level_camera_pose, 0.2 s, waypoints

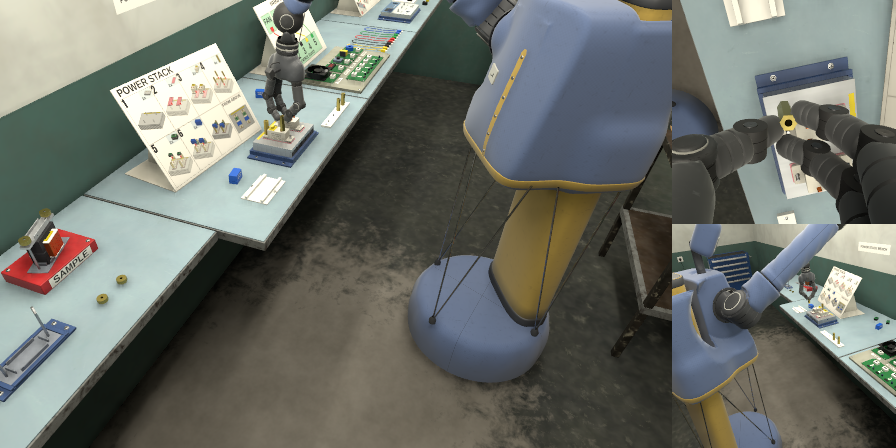R -132 603 1235, -8 100 0, -82 -7 56, 0, tips 0 -12 176, 15 15 179, -15 4 175. Base. Camera 1579, 2 63 77, 100 -3 0
R467651559492600500418493556000t500500500i500500500m500500500 B500500500

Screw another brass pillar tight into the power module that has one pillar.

R471657570492600501411492545000t500508496i500489496m500499500 B499500500
